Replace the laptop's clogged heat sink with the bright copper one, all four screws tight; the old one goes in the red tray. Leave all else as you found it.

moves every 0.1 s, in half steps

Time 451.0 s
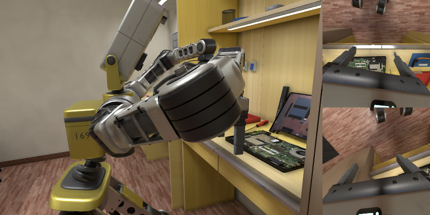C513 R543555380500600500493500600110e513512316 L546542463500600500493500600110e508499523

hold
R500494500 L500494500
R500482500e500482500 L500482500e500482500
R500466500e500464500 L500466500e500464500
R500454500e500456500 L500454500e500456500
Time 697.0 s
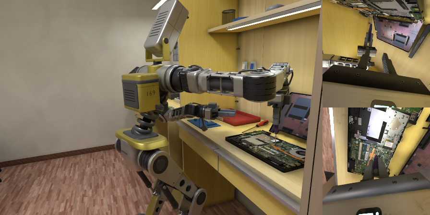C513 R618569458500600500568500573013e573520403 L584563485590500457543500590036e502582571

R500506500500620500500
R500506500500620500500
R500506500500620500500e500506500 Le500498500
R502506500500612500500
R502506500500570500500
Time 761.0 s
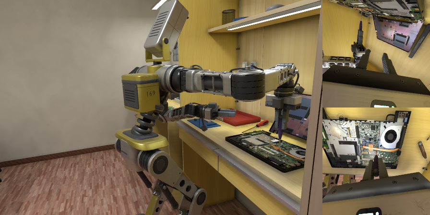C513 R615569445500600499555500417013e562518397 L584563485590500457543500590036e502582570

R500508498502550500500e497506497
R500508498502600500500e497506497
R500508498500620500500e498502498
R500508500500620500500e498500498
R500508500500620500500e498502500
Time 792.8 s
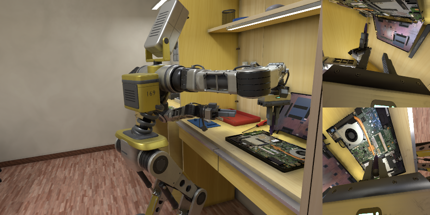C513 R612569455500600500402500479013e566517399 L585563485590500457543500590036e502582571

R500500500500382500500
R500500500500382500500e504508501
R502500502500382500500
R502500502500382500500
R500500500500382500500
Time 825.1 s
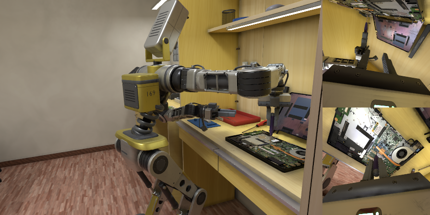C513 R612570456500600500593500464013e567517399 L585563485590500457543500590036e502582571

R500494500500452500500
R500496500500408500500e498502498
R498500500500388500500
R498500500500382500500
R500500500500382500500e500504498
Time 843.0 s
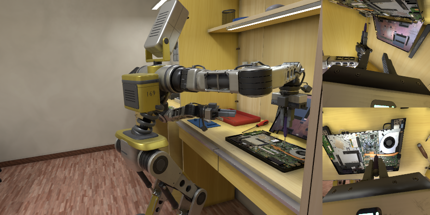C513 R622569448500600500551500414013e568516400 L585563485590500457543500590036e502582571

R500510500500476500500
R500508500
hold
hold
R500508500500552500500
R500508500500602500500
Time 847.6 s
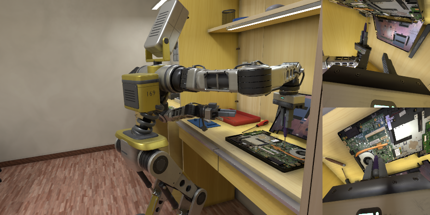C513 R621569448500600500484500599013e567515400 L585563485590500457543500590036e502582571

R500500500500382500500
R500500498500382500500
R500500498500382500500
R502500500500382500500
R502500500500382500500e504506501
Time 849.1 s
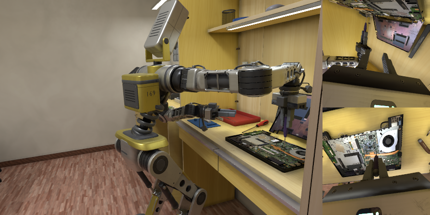C513 R622569448500600500545500411013e568516400 L584563485590500457543500590036e502582571

R500510500
R500508500500496500500
hold
hold
R500508498500552500500
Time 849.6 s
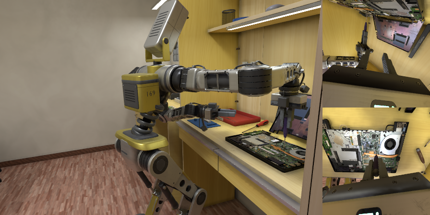C513 R622569448500600500555500416013e568516400 L584563485590500457543500590036e502582571

R502508498500602500500e500506498
R502508498500618500500e500508500
R500508498500620500500
R500508498500620500500
R500508498500620500500
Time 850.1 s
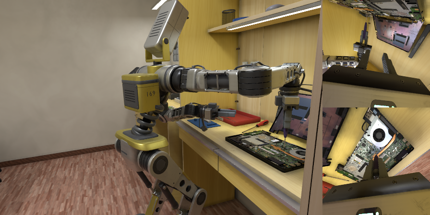C513 R622569448500600500456500410013e568516400 L584563485590500457543500590036e502582571

R500508498500620500500
R500508498500620500500
R500508498500620500500e498504498
R500508500500622500500e500504500
R500508500500622500500e500502500
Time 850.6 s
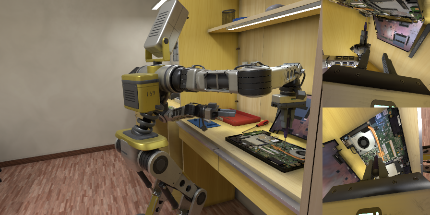C513 R622569447500600500400500501013e568516400 L584563485590500457543500590036e502582571

R500508500500620500500
R500508500500620500500
R500508500500620498500
R500508500500620498500
R500508500500622500500
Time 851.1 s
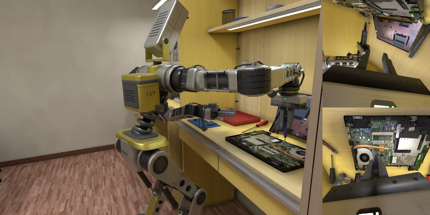C513 R621569447500600500447500585013e567516400 L584563485590500457543500590036e502582571

R500508500500622500500e502504500
R500508500500620500500e500506500
R500508500500620500500e500502500
R500508500500622500500
R500506500500622500500
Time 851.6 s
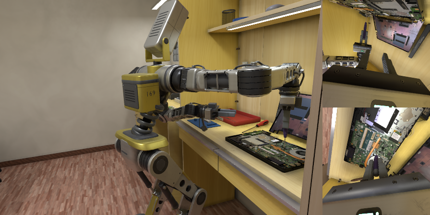C513 R621569448500600500563500577013e568516400 L584563485590500457543500590036e502582571

R502506500500620500500
R502506500500620500500
R502506500500620500500
R502506500500620500500e500508498
R502506500500614500500
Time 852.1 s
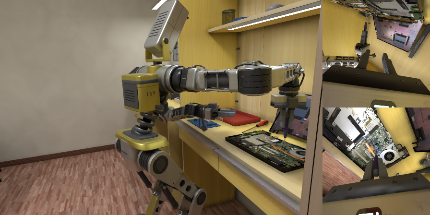C513 R622569448500600500597500477013e568516400 L584563485590500457543500590036e502582571

R502506500500572500500
R500506500500526500500
R500502500
R500496500500494500500
R500496500500452500500
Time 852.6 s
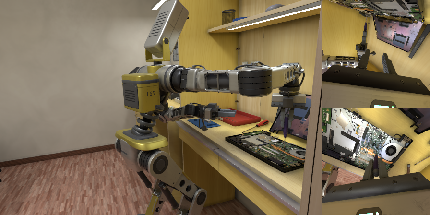C513 R622569448500600500587500450013e568516400 L585563485590500457543500590036e502582571

R500498500500408500500
R500500500500388500500
R500500500500382500500
R498500500500382500500
R498500498500382500500
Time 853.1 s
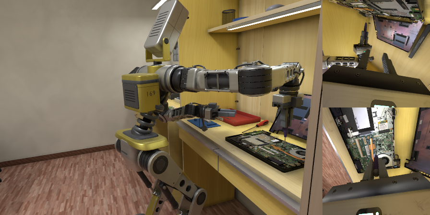C513 R621569448500600500588500547013e568515400 L585563485590500457543500590036e502582571

R498500498500382500500e498506498
R500500500500382500500
R500500500500382500500
R500500498500382500500
R500500498500382500500
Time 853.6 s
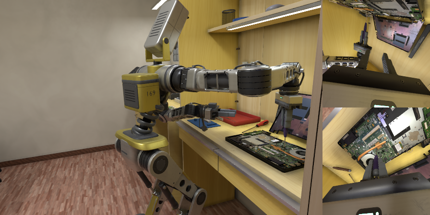C513 R621569448500600500507500600013e567516399 L585563485590500457543500590036e502582571

R500500500500382500500
R500500500500382500500e502504500
R500500498500382500500
R502500498500382500500
R500500500500382500500
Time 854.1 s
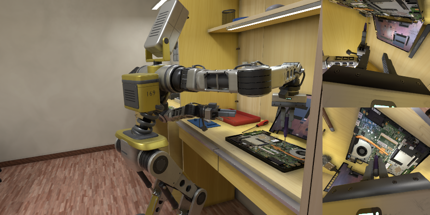C513 R622569447500600500408500540013e567516399 L584563485590500457543500590036e502582571

R500500500500382500500
R502500500500382498500e502506500
R502500500500382498500
R500498500500382500500
R500500500498382500500
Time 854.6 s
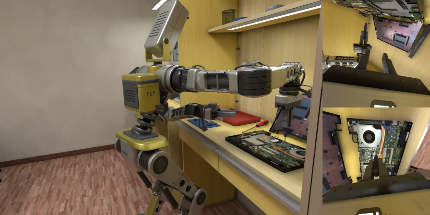C513 R622569447500600500425500434013e568516400 L585563485590500457543500590036e502582571

R502500502500382500500
R502500502500382500500
R500500500500382500500e500506498
R500500502500382500500
R500500502500390500500
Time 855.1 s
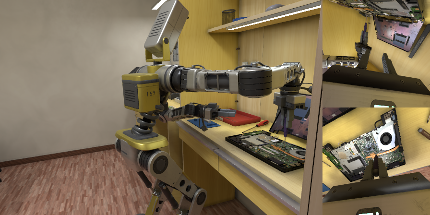C513 R622569448500600500515500401013e568517400 L585563485590500457543500590036e502582571

R500506500500432500500
R500510500500476500500
R500508500
hold
hold
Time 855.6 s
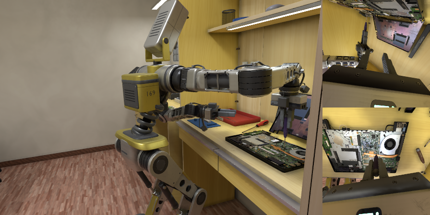C513 R622569448500600500555500416013e568516400 L584563485590500457543500590036e502582571

R500508498500550500500
R500508498500600500500
R500508498500618500500
R500508498500620500500e498504498
R500508498500622500500e497506497
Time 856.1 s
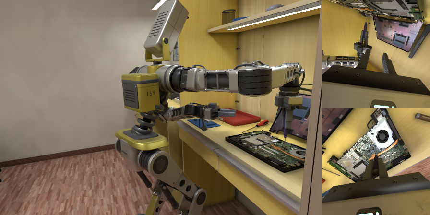C513 R622569448500600500477500403013e568516400 L584563485590500457543500590036e502582571

R500508498500622500500e498500500
R500508498500620500500e497500497
R500506498500620500500
R500506500500620500500
R498508500500622500500
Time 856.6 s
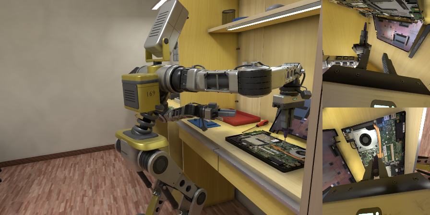C513 R622569447500600500402500478013e568516400 L584563485590500457543500590036e502582571

R498506500500622498500
R500506500500620500500
R500506500500620500500e502502500
R500506500500620500500
R500506500500620500500
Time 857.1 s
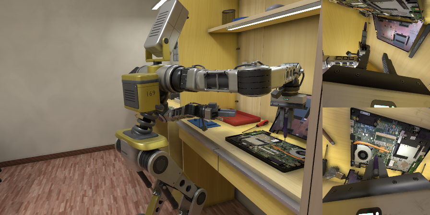C513 R621569447500600500438500579013e567516400 L584563485590500457543500590036e502582571

R500506500500622500500
R500506500500622500500e498504498
R500506500500620500500
R500506500500620500500
R502506500500620500500
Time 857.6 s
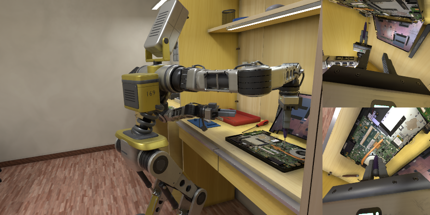C513 R621569448500600500544500590013e568516400 L584563485590500457543500590036e502582571

R502506500500620500500
R502506500500622500500e502504500
R502506500500622500500
R502506500500620500500
R500506500500620500500
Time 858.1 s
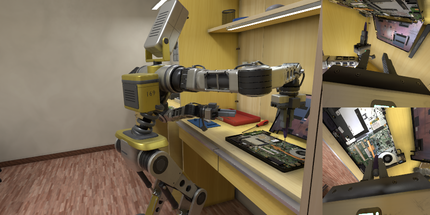C513 R622569448500600500600500499013e568516400 L584563485590500457543500590036e502582571

R500506500500612500500
R500506500500572500500
hold
R500500500
R500496500500494500500
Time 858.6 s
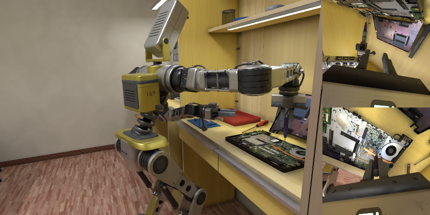C513 R622569448500600500586500448013e568515400 L584563485590500457543500590036e502582571

R500496500500452500500e502504500
R500496500500406500500
R500500500500388500500
R498500500500384500500
R498500500500382500500e502506500
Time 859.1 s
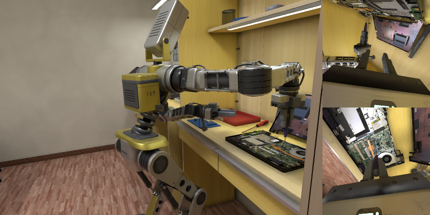C513 R622569448500600500599500515013e568515400 L585563485590500457543500590036e502582571

R498500500500382500500
R500500498500382500500
R500500498500382500500
R500500498500382500500
R500500500498382500500
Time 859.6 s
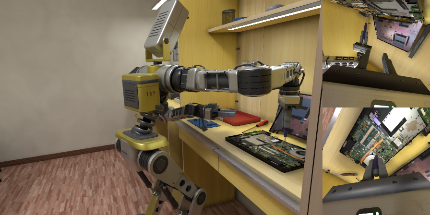C513 R621569448500600500518500598013e567516399 L585563485590500457543500590036e502582571

R500500500500382500500e500508498
R500500500500382500500
R500500498500382500500
R500500498498382500500
R500500498500382500500
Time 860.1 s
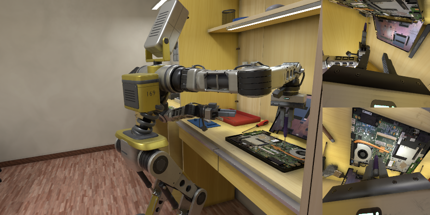C513 R621569447500600500419500559013e567516399 L585563485590500457543500590036e502582571

R502500500500382500500
R502500500500382500500
R500500500500382500500
R500500500500382500500e500508498
R500500500500382500500
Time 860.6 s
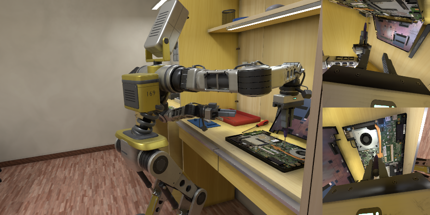C513 R622569447500600500412500453013e568516400 L584563485590500457543500590036e502582571

R502500502500382500500
R502500502500382500500
R502500502500382500500
R500500500500382500500
R500500500500382500500
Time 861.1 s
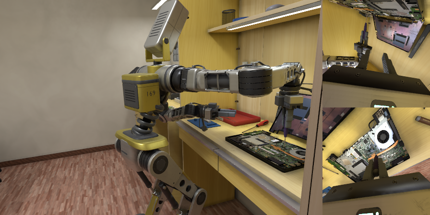C513 R622569448500600500504500400013e568516400 L585563485590500457543500590036e502582571

R500500500500390500500e498504498
R500506502500432500500
R500510502500476500500
R500508500
hold
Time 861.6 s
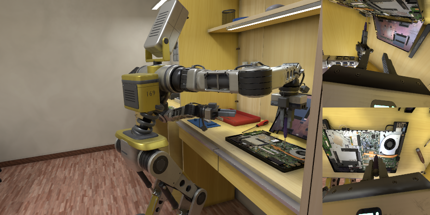C513 R622569448500600499555499416013e568516400 L584563485590500457543500590036e502582571

hold
R500506498502550500500
R500506498502600500500
R500506498500618500500
R500506500500620500500
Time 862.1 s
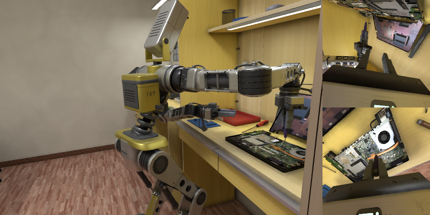C513 R622569447500600500488500401013e568516400 L584563485590500457543500590036e502582571

R498506500500622500500e498504498
R498506500500622500500
R498506500500620500500
R498506500502620500500
R498506500502620500500
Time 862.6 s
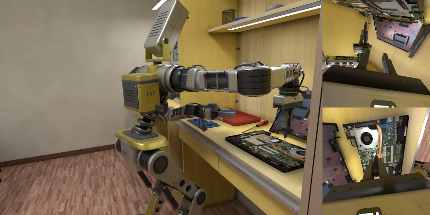C513 R621569447500600500405500468013e567516399 L584563485590500457543500590036e502582571

R500506500502620500500e502506500
R500506500500622500500
R500506500500622500500
R500506500500620500500
R500506500500620500500
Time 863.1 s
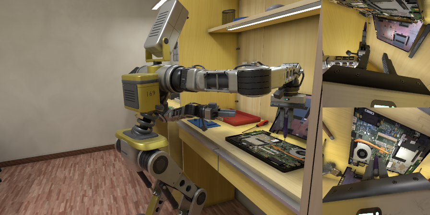C513 R621569447500600500430500571013e567516400 L584563485590500457543500590036e502582571

R500506500500620500500
R500506500500620500500
R500506500500622500500e502504500
R500506500500622500500
R500506500500620500500
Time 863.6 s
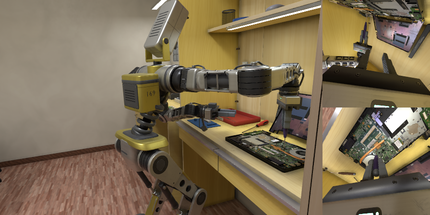C513 R621570448500600500534500594013e568516400 L584563485590500457543500590036e502582571

R500506500500620500500
R502506500500622500500
R502506500500622500500e504506501
R502506500500620500500
R500506500500620500500
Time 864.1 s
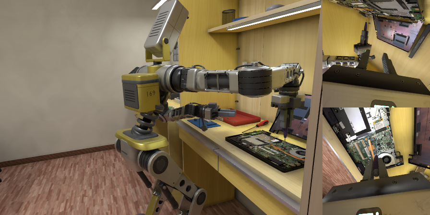C513 R622570448500600500598500521013e568516400 L584563485590500457543500590036e502582571

R500506498500620500500
R500506498500612500500
R500506498500572500500
hold
R500500500
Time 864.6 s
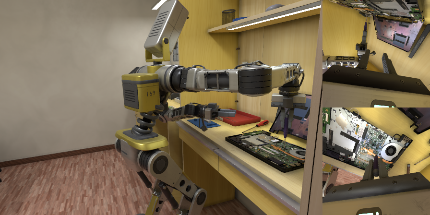C513 R622570448500600500586500449013e568516400 L584563485590500457543500590036e502582571

R500496500500494500500
R500494500500452500500
R498496500500408500500
R498500500500388502500e500506498
R498500500500382500500
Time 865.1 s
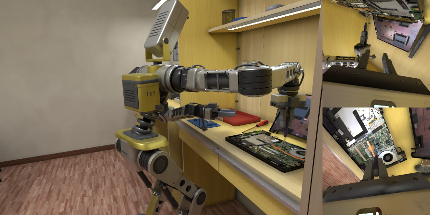C513 R621569448500600500599500515013e568516400 L585563485590500457543500590036e502582571

R500500500500382500500
R500500500500382500500
R500500500500382500500
R498500498500382500500
R498500498500382500500e502508500
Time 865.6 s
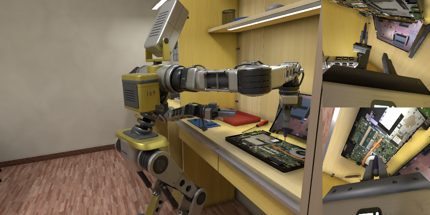C513 R621569448500600500539500592013e567515400 L585563485590500457543500590036e502582571

R500500498500382500500
R500500498500382500500
R500500500500382500500
R500500500500382500500
R502500498498382500500
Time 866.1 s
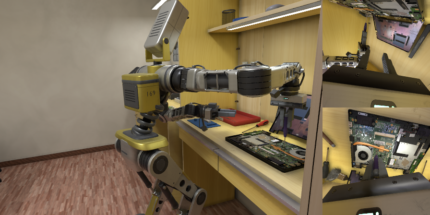C513 R621569447500600501434500575013e567516399 L585563485590500457543500590036e502582571

R502500498498382500500
R500500500500382500500e502504500
R500500500500382500500
R502500500500382500500
R502500500500382500500
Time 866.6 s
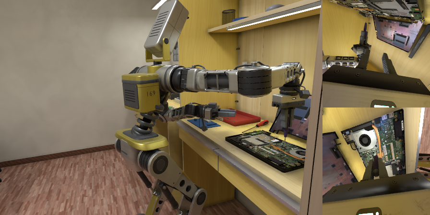C513 R622569447500600500407500463013e568516400 L585563485590500457543500590036e502582571

R500500500500382500500
R500500500500382500500e500506498
R500500502500382500500
R502500502500382500500
R500500502500382500500
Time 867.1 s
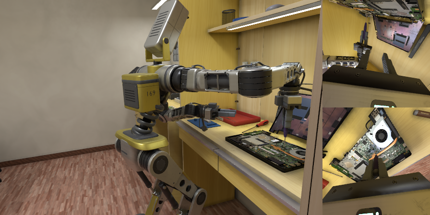C513 R622569448500600500493500400013e568516400 L585563485590500457543500590036e502582571

R500500502500382500500
R500500500500390500500
R500506500500432500500
R500510500
R500508500500496500500
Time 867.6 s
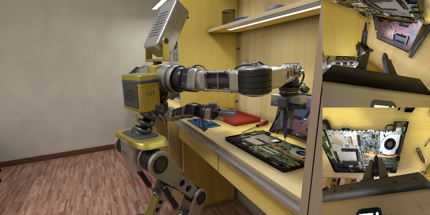C513 R622570448500600500554500416013e568516400 L584563485590500457543500590036e502582571

hold
hold
R500508500500552500500e498506498
R500508498500602500500e500506500
R500508498500618500500e500502500
